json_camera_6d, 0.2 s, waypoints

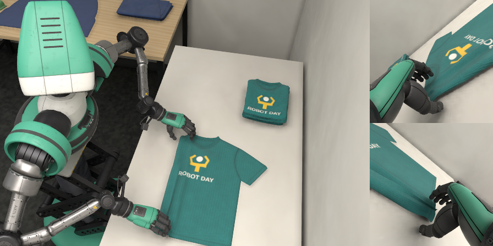R -98 366 1324, 32 67 67, 92 -6 -38, 65, tips 15 6 124, 21 85 125, 4 85 125, -12 86 121, -27 88 109. L -8 62 1588, 32 68 66, -92 6 38, 64, tips 15 -6 124, 21 -85 126, 4 -86 125, -12 -86 122, -28 -88 109. Base. Camera 1268, 0 -66 -75
{"right": {"position": [-0.098, 0.366, 1.324], "rotation": [0.216, -0.741, 0.636, 0.923, -0.059, -0.381], "gripper": 0.065, "thumb": [0.015, 0.006, 0.124], "index": [0.021, 0.085, 0.125], "middle": [0.004, 0.085, 0.125], "ring": [-0.012, 0.086, 0.121], "little": [-0.027, 0.088, 0.109]}, "left": {"position": [-0.008, 0.062, 1.588], "rotation": [-0.219, 0.731, -0.646, -0.923, 0.061, 0.381], "gripper": 0.064, "thumb": [0.015, -0.006, 0.124], "index": [0.021, -0.085, 0.126], "middle": [0.004, -0.086, 0.125], "ring": [-0.012, -0.086, 0.122], "little": [-0.028, -0.088, 0.109]}, "base": [0.000, 0.000, 0.000]}

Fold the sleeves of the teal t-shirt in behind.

{"right": {"position": [-0.101, 0.365, 1.324], "rotation": [0.216, -0.740, 0.637, 0.936, -0.029, -0.351], "gripper": 0.063, "thumb": [0.015, 0.007, 0.124], "index": [0.021, 0.086, 0.125], "middle": [0.004, 0.085, 0.125], "ring": [-0.012, 0.086, 0.121], "little": [-0.027, 0.088, 0.109]}, "left": {"position": [-0.012, 0.061, 1.588], "rotation": [-0.218, 0.732, -0.646, -0.933, 0.036, 0.357], "gripper": 0.063, "thumb": [0.015, -0.008, 0.124], "index": [0.021, -0.085, 0.125], "middle": [0.004, -0.086, 0.125], "ring": [-0.012, -0.086, 0.122], "little": [-0.028, -0.088, 0.109]}, "base": [0.000, 0.000, 0.000]}
